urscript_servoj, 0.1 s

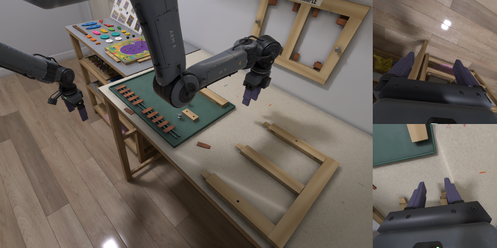R joints 4 5 14 93 26 -99 62, 428 -405 894, 0 0 -100, 98 -20 0, 45. L joints -47 -9 12 97 -4 -50 -12, 60 270 694, 0 0 -100, 0 100 0, 94. Torso joints 570. Base. Camera -285 -567 1395, 61 38 -69, 58 -81 6
servoj([0.0679, 0.0946, 0.2421, 1.6305, 0.4486, -1.7350, 1.0795]) # right
rq_move(133) # right
servoj([-0.8175, -0.1625, 0.2096, 1.6942, -0.0662, -0.8643, -0.2105]) # left
rq_move(0) # left
set_torso([0.570])
set_base([0.000, 0.000, 0.0000])

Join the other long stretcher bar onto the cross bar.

servoj([0.0482, 0.0846, 0.1031, 1.6646, 0.4886, -1.7415, 1.1810]) # right
servoj([-0.8173, -0.1627, 0.2104, 1.6940, -0.0676, -0.8640, -0.2101]) # left
